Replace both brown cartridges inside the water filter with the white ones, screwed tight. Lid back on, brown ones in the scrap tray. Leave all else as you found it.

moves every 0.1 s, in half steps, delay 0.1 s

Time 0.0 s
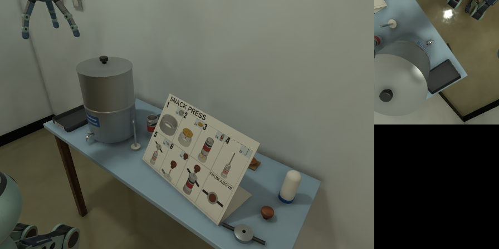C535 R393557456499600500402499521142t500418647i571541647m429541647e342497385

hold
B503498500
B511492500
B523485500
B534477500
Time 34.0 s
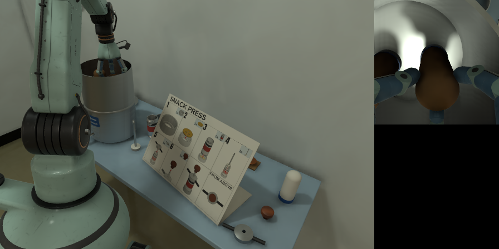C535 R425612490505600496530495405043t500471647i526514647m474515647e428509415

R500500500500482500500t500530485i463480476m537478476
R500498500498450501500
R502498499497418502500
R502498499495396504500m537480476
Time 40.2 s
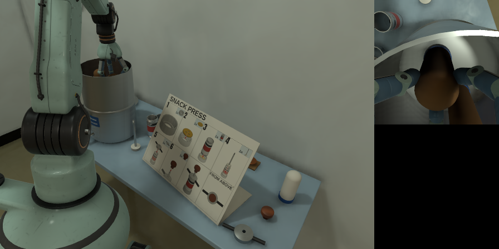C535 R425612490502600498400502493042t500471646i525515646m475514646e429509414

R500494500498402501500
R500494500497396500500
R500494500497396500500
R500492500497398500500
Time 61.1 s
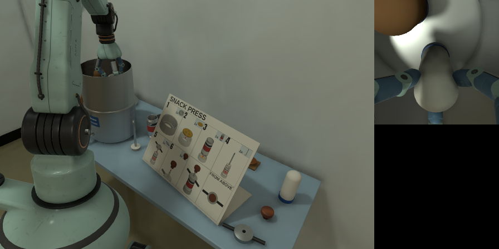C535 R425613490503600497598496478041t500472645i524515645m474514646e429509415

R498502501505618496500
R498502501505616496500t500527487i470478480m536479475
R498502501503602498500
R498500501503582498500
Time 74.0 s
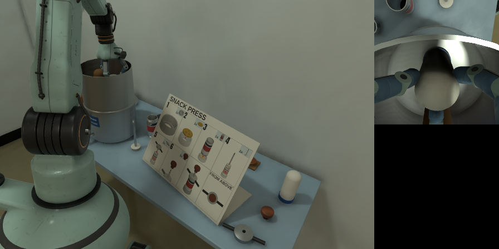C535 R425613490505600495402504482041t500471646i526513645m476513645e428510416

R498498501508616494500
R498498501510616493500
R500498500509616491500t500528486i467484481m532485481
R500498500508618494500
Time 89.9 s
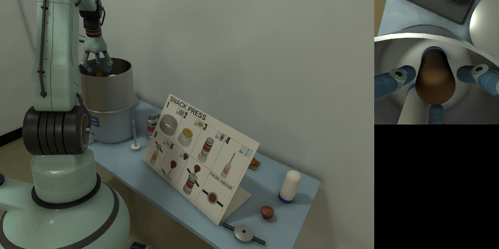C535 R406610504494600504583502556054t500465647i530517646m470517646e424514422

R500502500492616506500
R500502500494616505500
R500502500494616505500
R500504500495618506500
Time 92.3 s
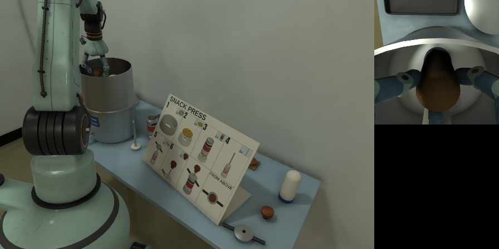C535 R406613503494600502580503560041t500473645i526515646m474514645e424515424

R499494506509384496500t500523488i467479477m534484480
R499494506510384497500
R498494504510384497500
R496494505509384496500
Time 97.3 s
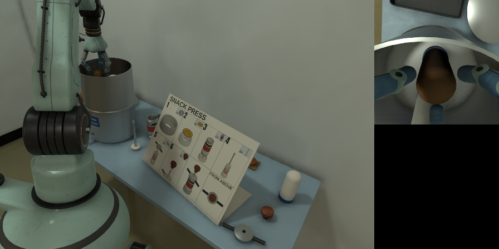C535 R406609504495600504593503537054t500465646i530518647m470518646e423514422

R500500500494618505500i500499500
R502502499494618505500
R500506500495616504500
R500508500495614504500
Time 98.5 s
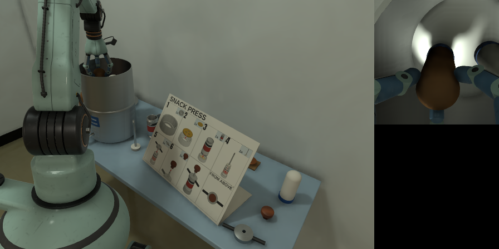C535 R406613504495600503534505406043t500472646i527514647m474515646e423515423

R498498501502466499500t500525487i465481478
R498498501503432498500m533482479
R500496500505406496500t500524488
R498496501505390496500
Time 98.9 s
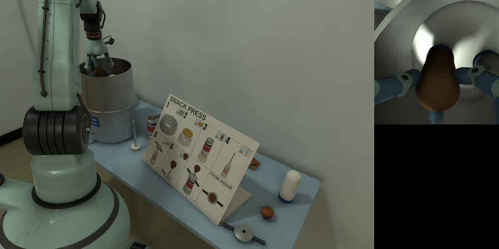C535 R406613504495600503564506423042t500472645i526515646m474514646e424515423

R498496501505382494500
R498496501507382492500
R498496501507382492500
R500496503505382494500
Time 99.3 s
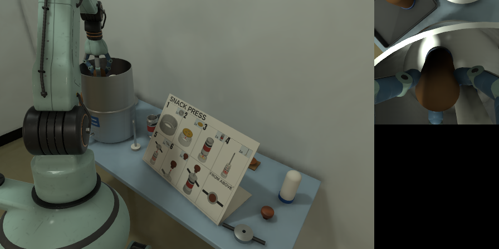C535 R406613504495600503600505499042t500472645i526515646m474514645e423515423

R500494503506382495500m534484480
R500494503509382496500
R498494504509382496500
R498494504508382497500
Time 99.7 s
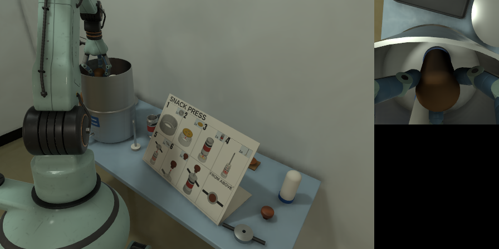C535 R406613503496600502564501577042t500473645i526515647m475514645e423515424

R498494504508382497500t500523489i466479477
R498494504508382497500
R496494505508384497500
R496494505509382499500
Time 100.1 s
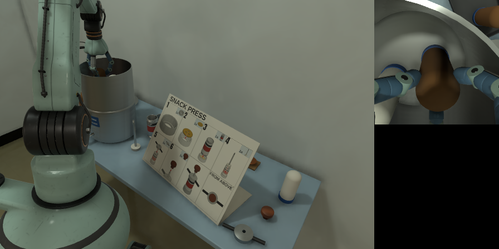C535 R407613504496600501481498598042t500473645i526514647m475514645e423515424

R495492504509384499500
R497492502509384499500
R495492504508382497500
R495492504508382497500
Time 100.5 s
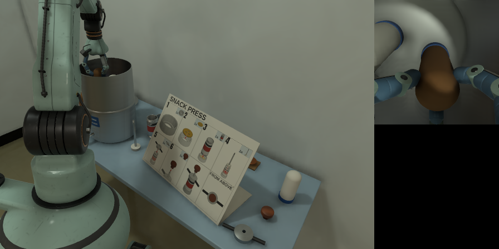C535 R407612504496600502413496548042t500472645i527514647m475514646e423515424

R496492501507382500500i464481476
R496492501507382500500
R496492501506382498500
R496492501506384498500
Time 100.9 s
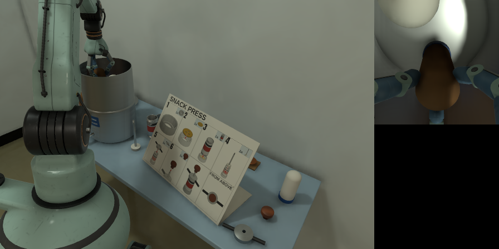C535 R407612504496600503407497463042t500472645i526514646m475514646e423515424

R496492501506382498500
R497490500508386497500
R497490500506398498500
R497490500506416498500
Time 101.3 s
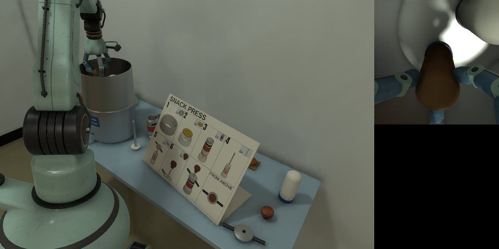C535 R406612504496600503467501406042t500472645i526514646m475514646e423515424

R498490501504450499500
hold
hold
R498492501501500502500
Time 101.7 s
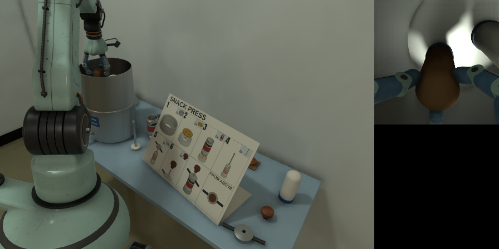C535 R406612504496600503498502400042t500472645i526514646m475514646e423515423

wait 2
Rt500518493i472486485m527487486
Rt500506498i489495496m510495496
Rt500499500i501500500m499500500
Rt500497500i502501500m497501500
Rt500497500i502501500m497501500
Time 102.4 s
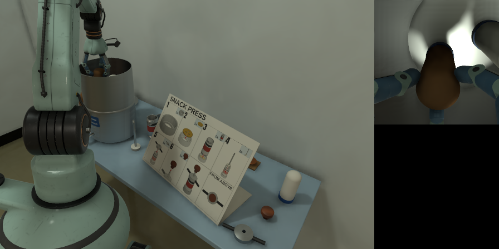C535 R406611504495600503497503400047t500470645i529516647m473515646e423515423

hold
Rt500500499m499501500
Rt500501500
R500498500500506500500
R500492500497530500500
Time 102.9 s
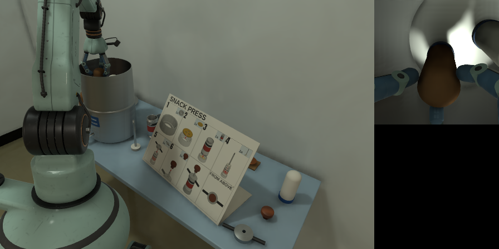C535 R406611504495600503496503400049t500469645i530516647m472516646e423514423

R500486500497558500500
R499490498496580501500
R499494498496594501500t500499500i500501500m499501500
R500498500496600501500t500498501
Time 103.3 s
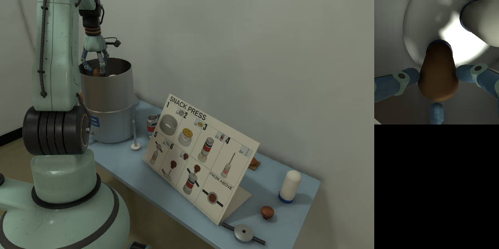C535 R406609504497600502444500417049t500469645i530516647m472516646e423514423

R500502500496602501500t500497501m498501500
R500506500496600501500t500497501
R500510503497600502500
R498514504498590501500m497501500
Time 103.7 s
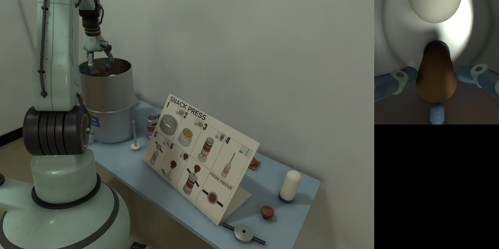C535 R406610504498600501402498479051t500466646i530517647m473517646e423515423

R498516504498572501500t500505500i494497500m503497501
R498512501498542501500t500503500i496498499m502498500
Rt500512497i484491495m515491495
R500500500500502500500t500521491i474485486m526485486
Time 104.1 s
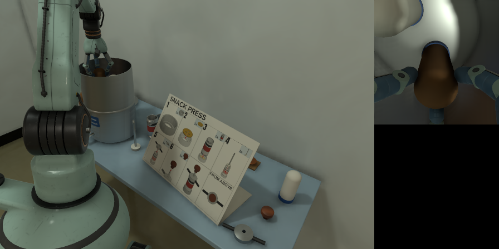C535 R406612504498600501401497513045t500468646i527515646m475515646e423515424

R498500501500496500500t500529486i465481478m534480478
R500500500502470499500
R500498500502440499500i467481479m532482479
R498496501500416497500
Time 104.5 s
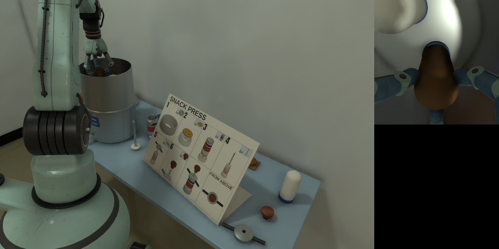C535 R406612504498600502400498491041t500470645i525515645m476513646e423515424

R498496501500404497500m533483479
R497496502502398496500i469478479m534483478
R497494502501396494500
R497494502502396493500
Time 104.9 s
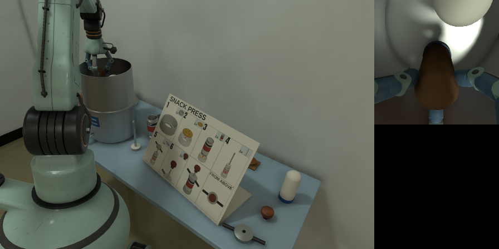C535 R406612504497600501432499427041t500471645i525515645m476514646e423515424

R498492501504396495500
R500492500503408498500
R501496502503426498500
R500498503503458498500
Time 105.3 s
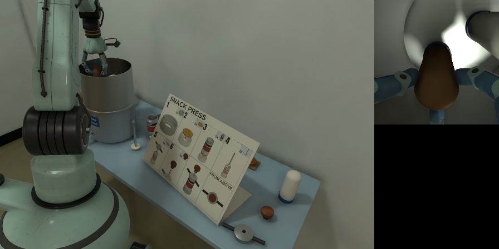C535 R406611504498600501493501400041t500471645i525515645m476514645e423515424

R500498503502486499500
hold
R501498502
R501494502
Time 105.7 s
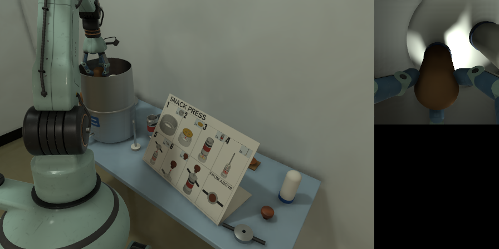C535 R406611504498600500500500400041t500471645i525515645m476514645e423515424

R500480500
R500458500
R500432500
R502408499
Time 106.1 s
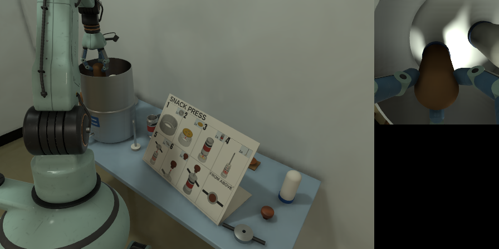C535 R406603504498600501500501400041t500471645i525515646m476514645e423513422

R499394498
R496392498
R486396501499496498500
R469402505499492498500
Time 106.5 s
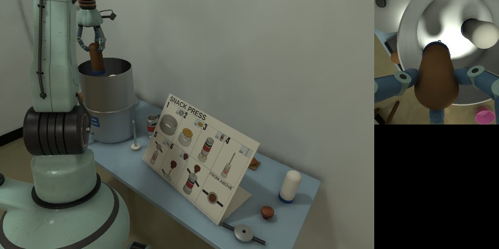C535 R405580504498600502501502400041t500471645i525515646m476514645e423511418

R440424509500492500500
R414450511500492500500
R398480513498494501500
R395506515498494501500
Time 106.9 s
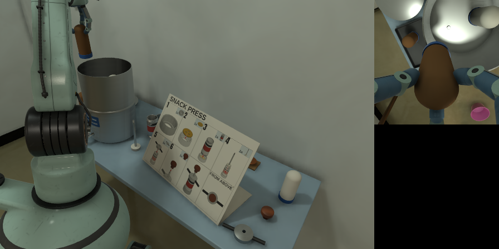C535 R388568506499600501507501400041t500471645i525515646m476514645e416515423

R397528515500494500500
R403544513500494500500
R417562511500494500500
R434578511500494500500
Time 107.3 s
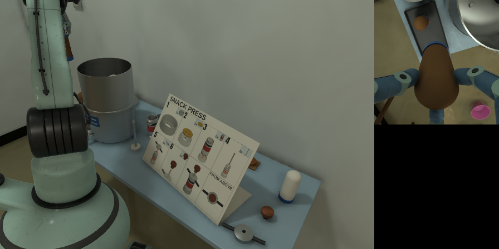C535 R367577509500600501511501401041t500471645i525515646m476514645e405524431

R454592509500494500500i468479479m532483479
R472602506500494500500
R486606505500494500500
R495604504501494502500
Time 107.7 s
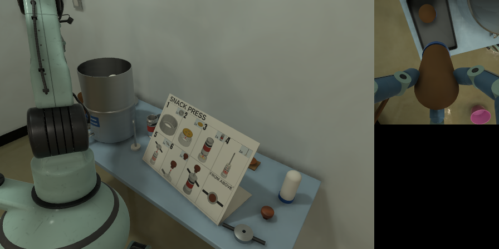C535 R360599511500600500516500401041t500471645i526514646m477514645e401529434

R500608503501494502500
R501606502500494500500
R500608503500494500500
R500604503
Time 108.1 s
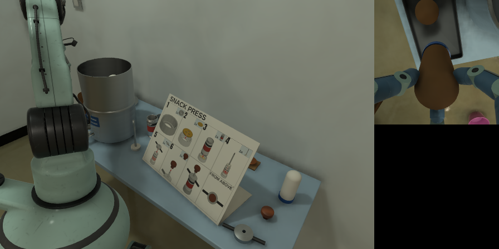C535 R360623511500600500520500402041t500471645i526514646m477514645e399534438

R501600502500498500500
R500592500500496500500
R498568501
R500544500
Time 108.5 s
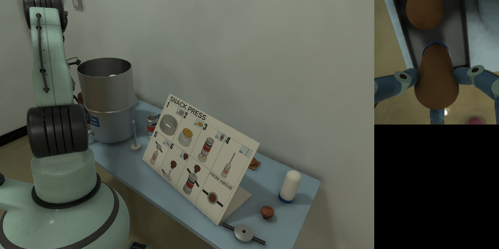C535 R360643511500600499522499403041t500471645i526514646m477514645e397542443

R500520500
R500506500
hold
hold
R500510500
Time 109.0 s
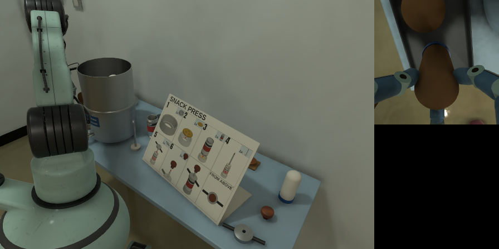C535 R360646511500600500522500403041t500471645i526514646m477514645e397543444

R499524498497500500500m531482480
R499532498496500501500
R497532500497500502500
R500528500498500501500
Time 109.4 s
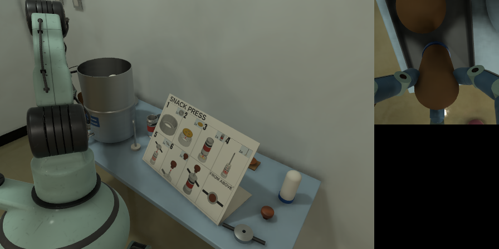C535 R359651511499600497522498403041t500471645i526514646m477514645e396547446

R500520500
R500510500
hold
hold
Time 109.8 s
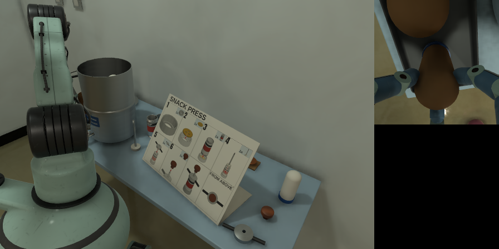C535 R359655511499600497522497403042t500470645i526514646m477514645e396549446

R499502498t500520491i474484486m525485486
Rt500507498i490494497m509495497
R500502500t500499500i501500500m499500500
Rt500497500i502502500m497502500
Rt500497500i503502500m497502500
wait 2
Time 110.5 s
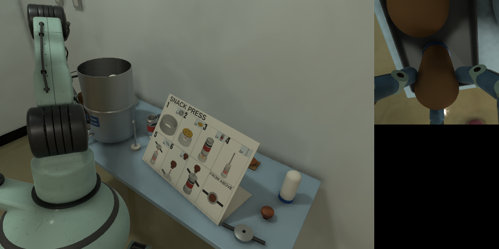C535 R359655511499600497522497403049t500467646i529516646m474516646e396549447

Ri501501500m497502500
R500496500t500499501m496502501
R500480500t500498501i501501501
R500458500
R499430498500504500500
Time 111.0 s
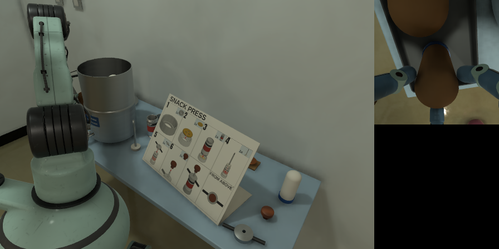C535 R359652511499600497522497403054t500465647i531517646m470518646e396546445

R500406500500508500500m499500500
R502394499499510498500
R502388499499512498500
R502388499500514500500
